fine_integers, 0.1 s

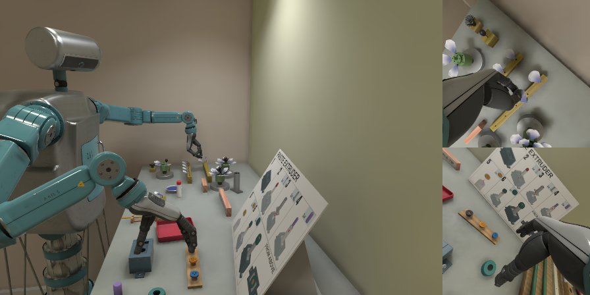R 381 -420 992, 0 0 -100, 100 0 0, 96, tips 15 -12 123, 21 106 124, 4 106 125. L 566 516 966, 75 -8 -66, 66 -5 75, 0, tips 21 -58 117, 21 -67 126, 5 -35 77. Base. Camera 408 -1007 1356, 17 96 -22, 99 -17 1
38116,-42015,99187,22203,22222,-14,9600,1502,-1200,12308,2122,10561,12426,404,10631,12533,56574,51572,96575,17739,16302,7246,0,2106,-5787,11713,2069,-6729,12566,522,-3501,7664,0,0,0

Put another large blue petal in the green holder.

38086,-42008,99208,22201,22220,-10,9600,1500,-1198,12309,2123,10560,12426,403,10630,12534,54322,51481,98770,18955,14535,6496,0,2088,-6149,11533,2057,-6279,12460,530,-3427,7675,-1,3,1
